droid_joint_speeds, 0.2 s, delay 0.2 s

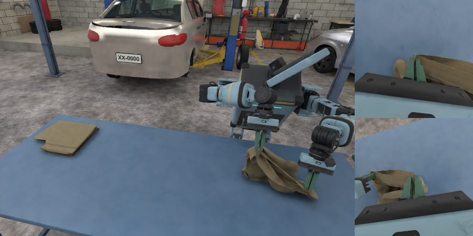R joints 145 21 -86 76 -97 90 55, 661 -113 1048, 48 -1 -88, -1 -100 0, 6. L joints 136 14 -93 57 89 -77 30, 723 90 938, 36 -10 -93, -25 -97 1, 3. Torso joints 289. Base. Camera 1402 -312 1588, -84 -16 -51, -20 98 2

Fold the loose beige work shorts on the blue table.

[0.05, 0.09, 0.02, 0.15, -0.01, 0.02, 0.05, 0.94, 0.19, 0.23, 0.01, 0.40, -0.02, -0.07, 0.30, 1.00, -0.001, 0.000, 0.000, 0.00]
